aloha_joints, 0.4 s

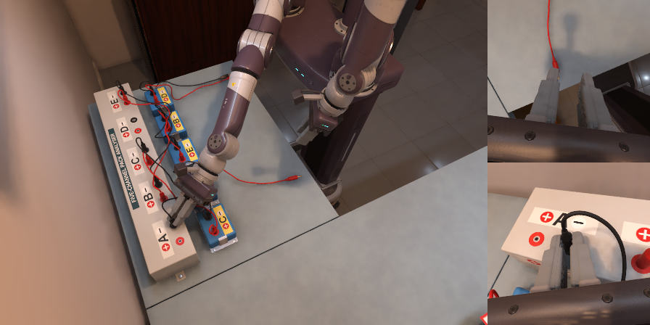R joints -45 88 10 20 -68 19 -101, 626 290 105, 76 34 -55, 41 -91 0, 11. L joints 41 -6 27 147 72 20 36, 245 254 198, 28 -18 -94, -54 -84 0, 25. Torso joints 789. Base. Camera 614 655 870, -24 -49 -84, -90 43 0
[0.713, -0.102, 0.471, 2.564, 1.263, 0.344, 0.626, 0.27, -0.792, 1.532, 0.183, 0.341, -1.190, 0.334, -1.757, 0.12, 0.789, 0.000, 0.000, 0.000]

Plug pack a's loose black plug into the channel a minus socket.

[0.714, -0.102, 0.463, 2.570, 1.256, 0.345, 0.632, 0.27, -0.791, 1.480, 0.203, 0.395, -1.170, 0.327, -1.771, 0.00, 0.788, 0.000, 0.000, 0.000]
